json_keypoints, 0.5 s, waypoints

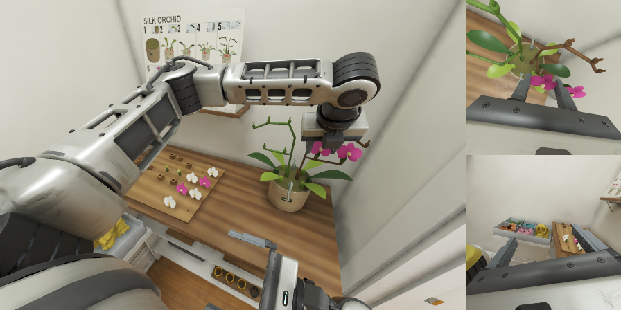R 201 125 179, -24 97 2, 89 21 42, 110. L 532 46 299, 52 2 -85, 30 -94 16, 46. Base. Head 33 35. Camera 114 48 521, 68 45 -57, 55 -83 0
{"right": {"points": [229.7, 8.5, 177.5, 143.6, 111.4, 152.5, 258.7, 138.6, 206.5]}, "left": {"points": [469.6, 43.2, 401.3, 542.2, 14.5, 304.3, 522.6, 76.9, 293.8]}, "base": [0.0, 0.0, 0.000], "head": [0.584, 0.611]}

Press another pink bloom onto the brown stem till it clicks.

{"right": {"points": [229.6, 8.5, 177.4, 143.5, 111.4, 152.4, 258.6, 138.7, 206.4]}, "left": {"points": [468.7, 42.9, 395.8, 540.1, 19.7, 298.0, 523.3, 72.8, 289.4]}, "base": [-0.1, 0.0, 0.000]}
